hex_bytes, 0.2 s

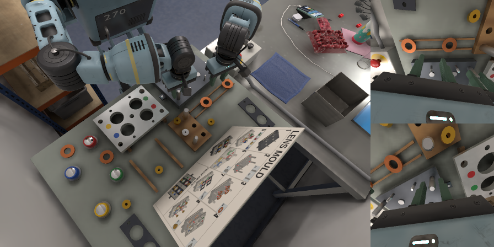R 16 638 400, 1 100 -1, -87 0 -49, 31. L 163 611 446, 1 100 1, -87 1 -49, 39. Base. Camera 712, 6 92 39, 100 -6 0

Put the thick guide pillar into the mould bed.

85E86C6E67FE812802B1B8038077FD800800800A4A800800800
